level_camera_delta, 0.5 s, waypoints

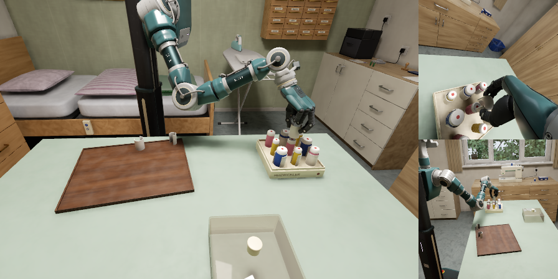R 300 337 620, 0 100 0, 70 0 -71, 28, tips 15 25 124, 24 68 125, 6 68 125, -10 43 56, -22 41 51. Base. Camera 487, 1 54 84, 100 -3 0

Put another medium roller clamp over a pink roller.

R499526501500500500486t501507499i499495499m500498500r500500500l500500500
